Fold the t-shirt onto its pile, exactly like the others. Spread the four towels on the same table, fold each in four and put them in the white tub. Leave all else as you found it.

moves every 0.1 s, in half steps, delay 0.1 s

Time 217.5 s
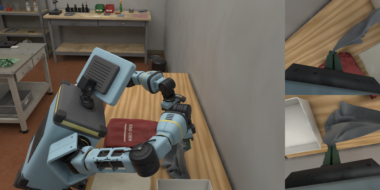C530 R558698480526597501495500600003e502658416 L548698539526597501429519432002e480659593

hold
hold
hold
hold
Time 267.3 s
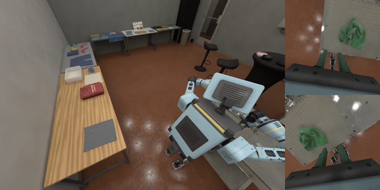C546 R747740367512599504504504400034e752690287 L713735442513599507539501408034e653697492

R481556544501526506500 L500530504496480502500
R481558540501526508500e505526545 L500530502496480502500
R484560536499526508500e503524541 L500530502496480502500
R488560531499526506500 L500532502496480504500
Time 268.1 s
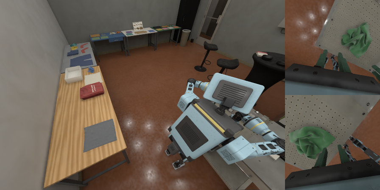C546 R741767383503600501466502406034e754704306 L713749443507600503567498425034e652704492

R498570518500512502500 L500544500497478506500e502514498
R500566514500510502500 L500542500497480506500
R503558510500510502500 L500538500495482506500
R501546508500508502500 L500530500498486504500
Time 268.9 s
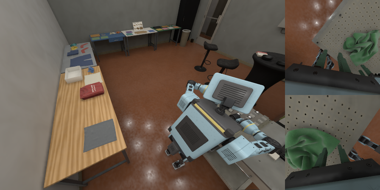C546 R741788387500600500455500411034e752717313 L713763443500600500582500442034e653710492

hold
R500510500
R500524500
R498538502
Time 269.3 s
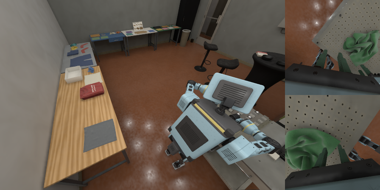C546 R741789387500600500455500411034e752717313 L713763443500600500582500442034e653710492

R498546504
R498538502
R498524502
R500512500
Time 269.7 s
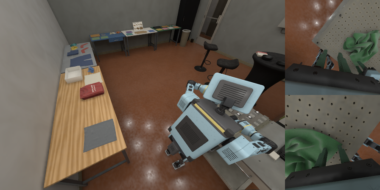C546 R741798388500600500455500411034e751722314 L713763443500600500582500442034e653710492

hold
hold
hold
hold
R500504500
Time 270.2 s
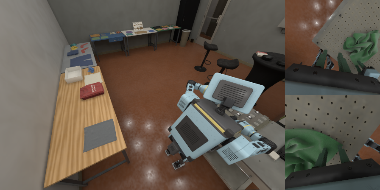C546 R741799388500600500455500411034e751723314 L713763443500600500582500442034e653710492

R500506500
R500506500
R500506500
R500508500
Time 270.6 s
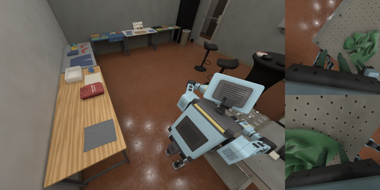C546 R741800388500600500455500411034e750723314 L713763443500600500582500442034e653710492

R500506500
R500506500
hold
R500506500
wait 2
R502506502500500500490
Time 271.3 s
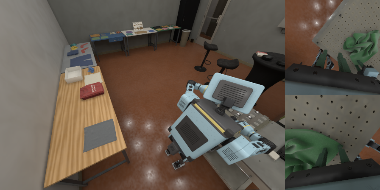C546 R741800388500600500455500411034e750724315 L713763443500600500582500442034e653710492

R503506508
R503506508500500500496
hold
hold
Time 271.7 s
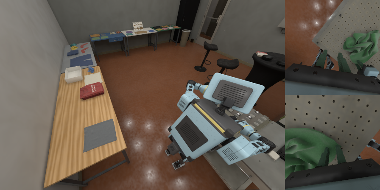C546 R741800389500600500455500411022e750724316 L713763443500600500582500442034e653710492

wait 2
R502506502500500502490
R503504506
R503506506
hold
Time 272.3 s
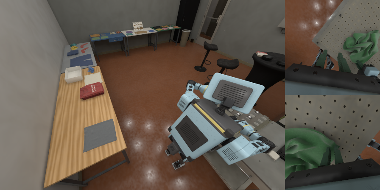C546 R742800390499600500455500411012e750724316 L713763443500600500582500442034e653710492

hold
hold
R502504502500500498494
R504504504500500498494
R504506504500500500494
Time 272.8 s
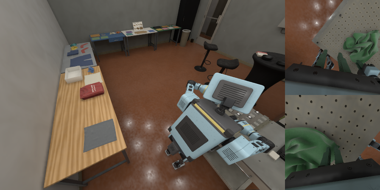C546 R742800390500600500455500411012e750724317 L713763443500600500582500442034e653710492

R502506502
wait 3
R500504500
hold
R500506500500500500495
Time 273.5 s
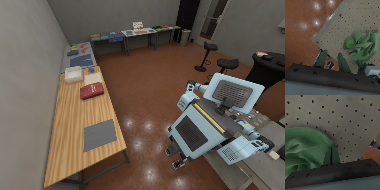C546 R742800391500600500455500411002e750724317 L713763443500600500582500442034e653710492

hold
hold
hold
R500498498
R498496496
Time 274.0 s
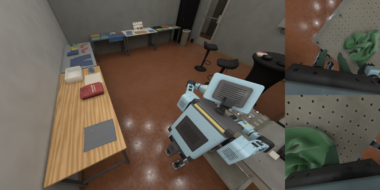C546 R742800391500600500455500411000e750724317 L713763443500600500582500442034e653710492

R499490492
R497482490
R497478490
R497482490
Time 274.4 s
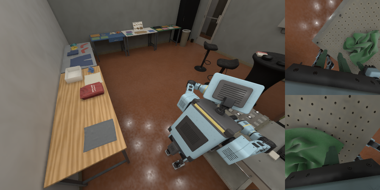C546 R742798389500600500455500411000e751723315 L713763443500600500582500442034e653710492

R499488494
hold
hold
R504500504500500500540 L500500500
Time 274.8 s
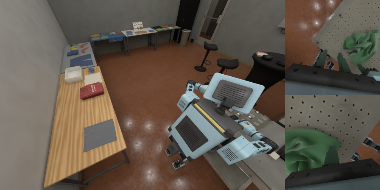C546 R742795388500600500455500411000e751721314 L713763443500600500582500442034e653710492

R509500509500500500540
R511502511500500500540
R509504509500500500540
R506510505500500500532
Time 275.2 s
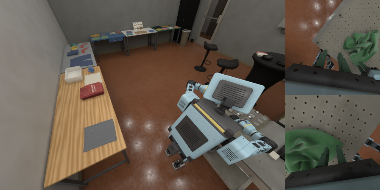C546 R743795390500600500455500411030e751721315 L713763443500600500582500442034e653710492

R502516502
R500516500
R500512500
hold
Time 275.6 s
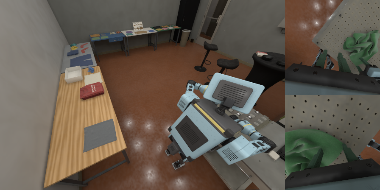C546 R744798390500600500455500411062e750723316 L713763443500600500582500442034e653710492

hold
hold
R500502500
R500504500
R500506500
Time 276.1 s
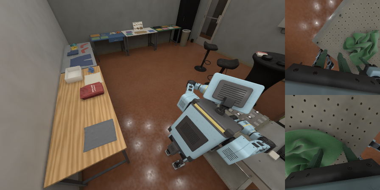C546 R744799390500600500455500411062e750723316 L713762443500600500582500442034e653710492

R500506500
R500506500
R500506500
R500506500
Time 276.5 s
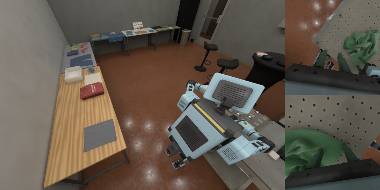C546 R744800390500600500455500411062e750724316 L713763443500600500582500442034e653710492

hold
hold
R502504504500500500490
R505504511500500500490
R505504511498500500490
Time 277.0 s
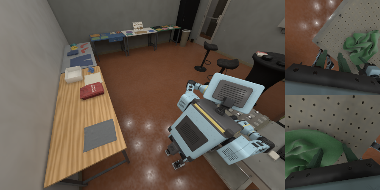C546 R744800391500600500455500411059e750724317 L713763443500600500582500442034e653710492

R504504504498500500492
R502504502500500500500
hold
hold
hold
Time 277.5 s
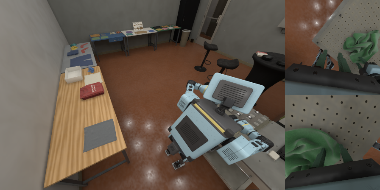C546 R745800392500600500455500411044e750724318 L713763443500600500582500442034e653710492

hold
R502504502500500500490
R503506506500500500490
R505506509500500500491
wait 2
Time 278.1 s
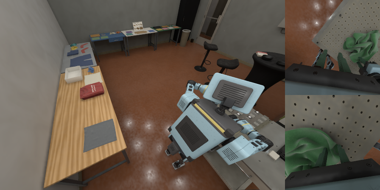C546 R745800393500600500455500411030e749724319 L713762443500600500582500442034e653710492

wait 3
R502506502500500500490
R503506506
R503506506
hold
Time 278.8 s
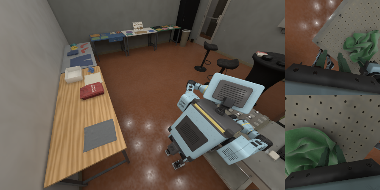C546 R746800394501600500455501411020e749724320 L713762443500600500582500442034e653710492

hold
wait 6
R502504502498500502490
R503506506
R503506506500500500500
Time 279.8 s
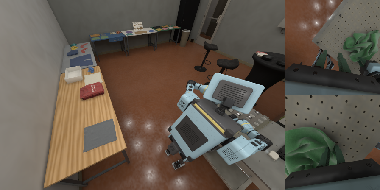C546 R746800395500600500455500411012e749724321 L713762443500600500582500442034e653710492

hold
hold
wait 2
R502506500500500500495
R502506502500500500495
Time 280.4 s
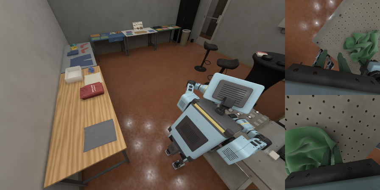C546 R746800396500600500455500411011e749724322 L713762443500600500582500442034e653710492

R502506502500500500495
hold
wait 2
R500504500500500500490
hold
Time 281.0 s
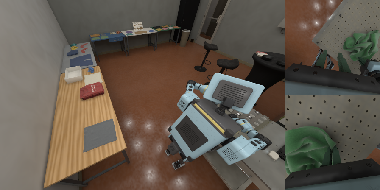C546 R747800396500600500455500411005e749724322 L713762443500600500582500442034e653710492

hold
R500492496
R501482492
R500474486500502502500
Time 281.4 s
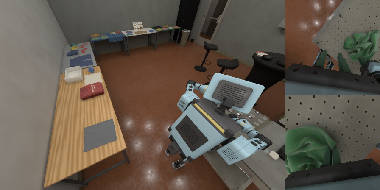C546 R747799396500600500455500411005e749724322 L713763443500600500582500442034e653710492

R498472482
R501474474
R500480468
R499484460
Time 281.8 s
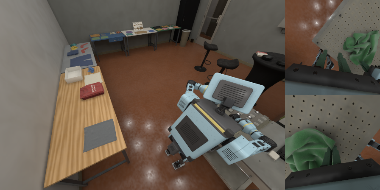C546 R747793391500600500454500411005e751721317 L713762443500600500582500442034e653710492

R497486453
R500488450
R500492448
R502494448
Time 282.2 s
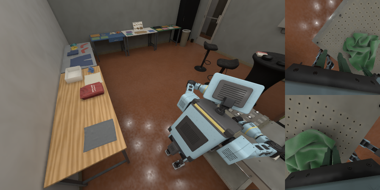C546 R746790380500600500454500411005e753718307 L713762443500600500582500442034e653710492

R502496448
R504498450
R505498452
R507500455
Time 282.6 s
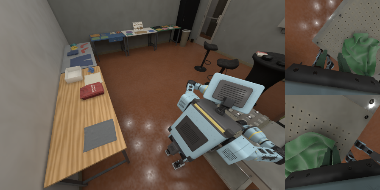C546 R747790369500600500454500411005e753717295 L713763443500600500582500442034e653710492

R507502455498500500500
R507502453
R509502453
R509504457
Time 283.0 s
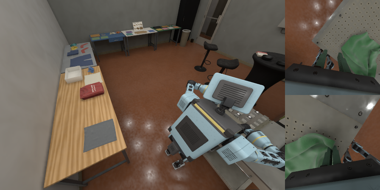C546 R748790359500600500454500411005e752716285 L713763443500600500582500442034e653710492

R508506463
R507504471e495492475
R506504479
R503502490
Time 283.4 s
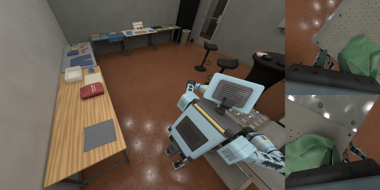C546 R750791351500600500454500411005e750715277 L713763443500600500582500442034e653710492

hold
hold
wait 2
L515506492500498500500
L532514482500494500500
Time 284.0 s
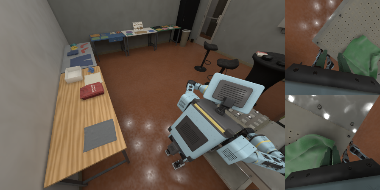C546 R750791350500600500454500411005e750715276 L713763443500600500582500442034e653710492

L543522473500492500500
L552526468500492500500
L556534466500490500500
L556540466500488500500
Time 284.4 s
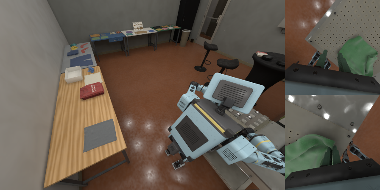C546 R750791350500600500454500411005e750715276 L722767438500600500585500447034e662713487

L552544468500488498500
L548546469500488498500
L546550471500488500500e539520462
L542552470500490500500e537520462
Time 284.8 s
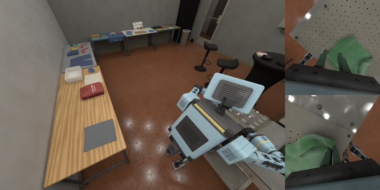C546 R750791350500600500454500411005e750715276 L734777430500600500589500455034e673719478

L537554474500492498500e528524463
L533558478
L528558481
L522558484
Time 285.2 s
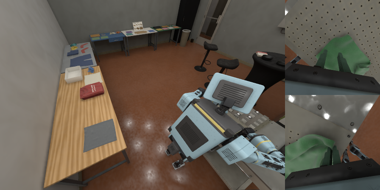C546 R750791350500600500454500411005e750715276 L742789424500600500592500460034e680724469

L515544488
L509532491
L504516496
hold
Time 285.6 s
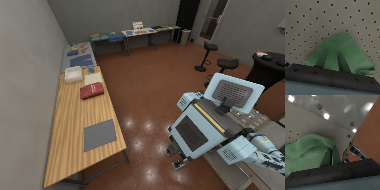C546 R750791350500600500454500411005e750715276 L746799421500600500592500460034e682729463

hold
L500500500
hold
L500502500
hold
L500502500
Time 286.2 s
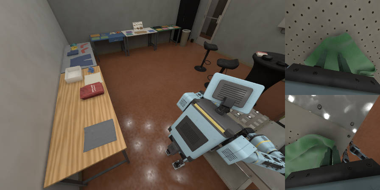C546 R750791350500600500454500411005e750715276 L746800421500600500592500460034e682730463

L500502500
L500504500
hold
hold
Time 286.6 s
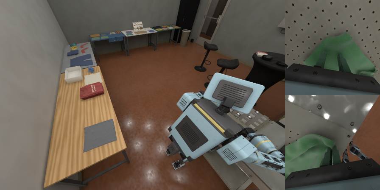C546 R750791350500600500454500411005e750715276 L746800421500600500592500460034e682730463

hold
L504502502
L513502508
L525502511
L534502516
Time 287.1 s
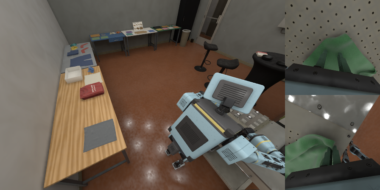C546 R750791350500600500454500411005e750715276 L747801422500600500592500460034e683730462

L538502516
L538502518
L538502518
L536502516
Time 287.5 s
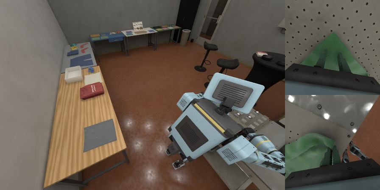C546 R750791350500600500454500411005e750715276 L755801426500600500592500460034e686730457

L531502514
L525502511
L517502508
L507502505
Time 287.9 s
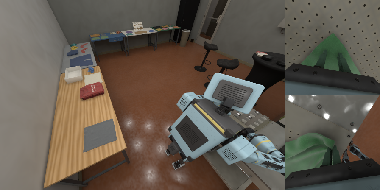C546 R750791350500600500454500411005e750715276 L762802429500600500592500460034e690729451

hold
hold
hold
L498486500500498500528
L498470500
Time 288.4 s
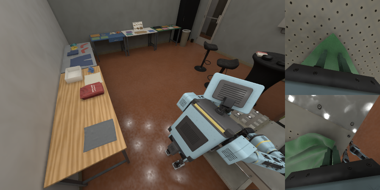C546 R750791350500600500454500411005e750715276 L763802429500600500592500460034e691729450

L496460498
L489458495
L479458492
L465464486
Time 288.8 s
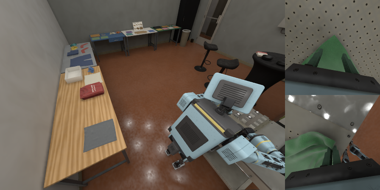C546 R750791350500600500454500411005e750715276 L762794429500600500592500461062e690726454

L450470482
L440474479e473490543
L438482477e473492539
L440490475
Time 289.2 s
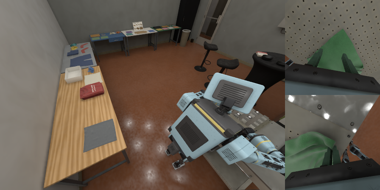C546 R750791350500600500454500411005e750715276 L752787425501600500592499461062e684724463

L440498475
L444500476
L448504476
L454506477
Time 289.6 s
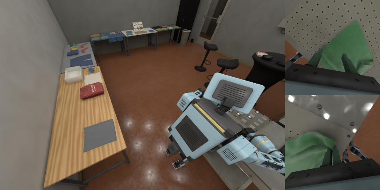C546 R750791350500600500454500411005e750715276 L739785420501600500592499461062e679725469

L466506484
L475506487
L487504492
hold
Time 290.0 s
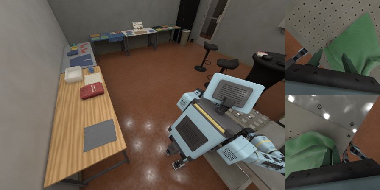C546 R750791350500600500454500411005e750715276 L731786416501600500592500461062e676727471

hold
L518502500e511492491
L536504500
L552510500502500500500
